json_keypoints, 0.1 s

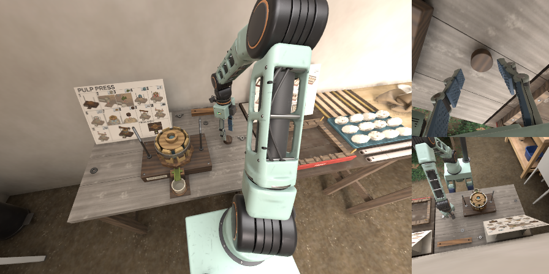R 473 -84 83, -15 -15 -98, 71 -70 0, 66. Base. Camera -5 120 669, 62 -12 -78, -19 -98 0
{"arm": {"points": [491.4, -66.0, 200.1, 442.5, -54.0, 83.0, 503.9, -113.9, 82.6]}, "base": [0.0, 0.0, 0.000]}

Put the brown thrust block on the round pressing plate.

{"arm": {"points": [490.3, -71.6, 191.8, 441.6, -59.3, 74.6, 502.6, -119.7, 74.4]}, "base": [-0.1, -0.1, 0.000]}
